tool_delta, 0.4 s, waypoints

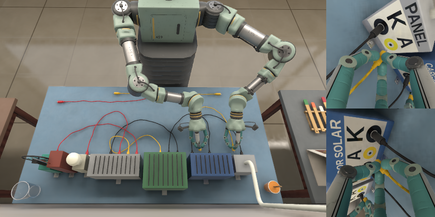R 194 948 247, 16 61 -77, 24 74 63, 6, tips 0 -8 145, 12 2 145, -12 5 146. L 370 949 246, 0 61 -80, -1 -80 -61, 8, tips 0 10 145, 12 -4 146, -13 -4 146. Base. Camera 1007, 1 90 44, 100 -1 0

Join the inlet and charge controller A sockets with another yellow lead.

R500500501500500500494t500505497i489498495m511496495 L500501502500501499492t500498499i488502494m512503495 B501500499
